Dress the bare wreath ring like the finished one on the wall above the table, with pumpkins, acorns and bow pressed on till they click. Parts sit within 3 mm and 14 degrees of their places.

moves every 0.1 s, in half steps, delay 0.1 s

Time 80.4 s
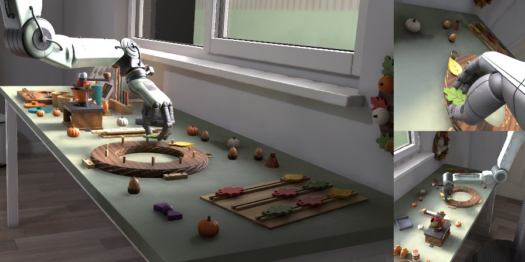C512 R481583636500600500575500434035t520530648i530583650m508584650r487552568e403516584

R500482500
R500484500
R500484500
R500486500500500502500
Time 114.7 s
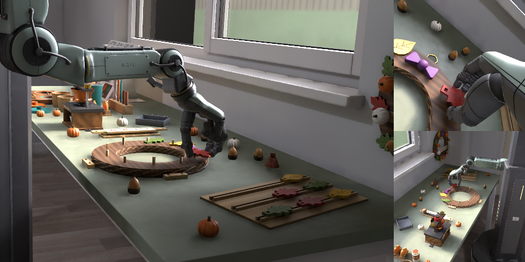C512 R514583587500600500586500550041t520525649i530585650m508586650r487551568e423518514

R500502500
hold
hold
R500504500t501509499i500496500m500496499
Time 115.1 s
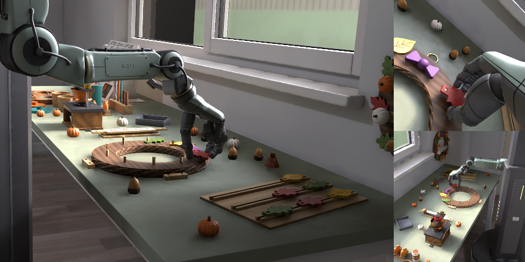C512 R514584587500600500586500550041t520525649i530585650m508586650r487551568e423518514

R500508500t500501500i500499500m500499500
R500508500t500501500i500499500
R500506500t500501500m500499500
R500504500i500499500
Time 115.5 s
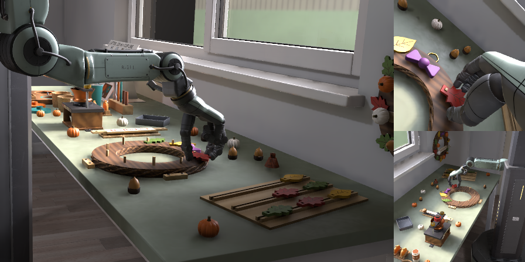C512 R514585587501600500586499550044t520524649i531585650m508587650r487551568e424518514

hold
Rt500503500
hold
Rt500501499i499501499m500501499
R498502498t500498499i499504499m500504499
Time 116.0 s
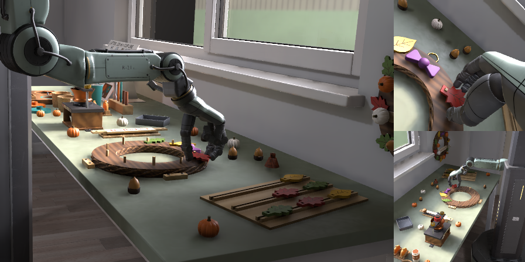C512 R514585587500600500586500550044t520523649i531586650m508587651r487551568e424518514

Ri499505499m500504499
R500500500t500497500m500503500
Rt500497500i501501500
hold
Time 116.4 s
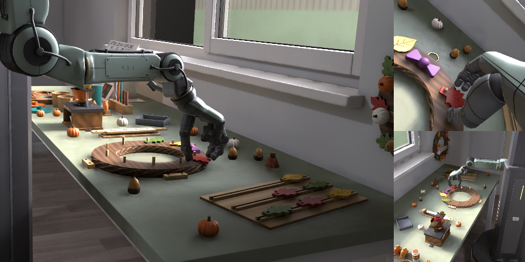C512 R514585587500600500586500550051t520521648i530591649m508592650r487551568e424518514

Rm500499500
Rt500500501r500499503
hold
R500494498t500498500i500503500m500503500r500498505
R500474498t500495500i500505501m500505500r500499506
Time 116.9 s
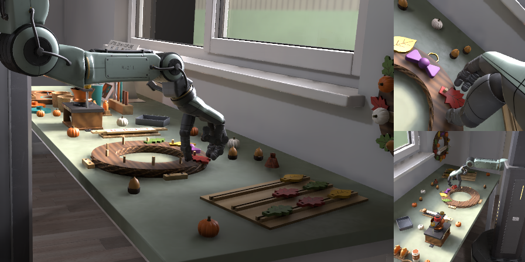C512 R514585587500600500586500550052t519520649i531591649m508591650r487550571e423518514

R506452492500506500500t500496500m500504500r500499506
R531454463500524500500t500498500r500499505
R556470429500542502500r500499503
R572486412500552502500r500500502
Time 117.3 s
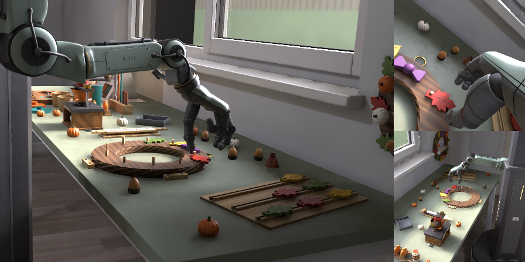C512 R520576579500600500594500535059t519517649i531595650m508595650r487548578e424518514

R578496406498556500500
R576500406498558498500r500500501
R574502406498558498500
R576500404498558500500
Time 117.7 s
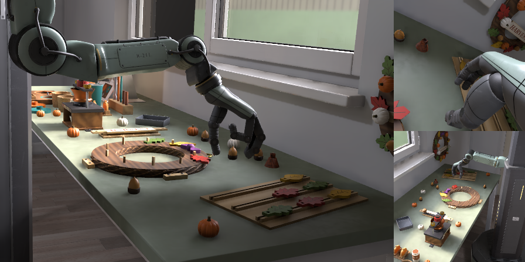C512 R537576558500600501600500492059t519517649i531595650m508595650r487549579e430518516

R578500404498558500500
R578500404498558498500
R578500404498558498500
R576500406496558500500
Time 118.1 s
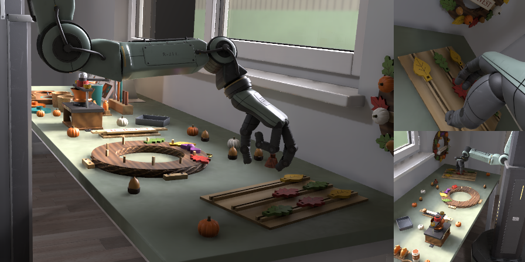C512 R554576537500600501586501450059t519517649i531595650m508595650r487548580e444515520

R572502410496554500500
R556510429498542498500
R539516451498530498500
R519512476498516500500
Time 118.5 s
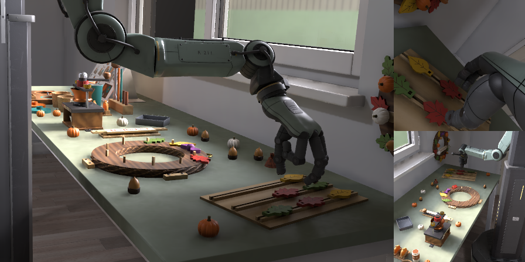C512 R567578521500600501565501424059t519517649i531595650m508595650r487548580e460510521

hold
hold
R498500500
R502502498t500502500i500498500m500498500
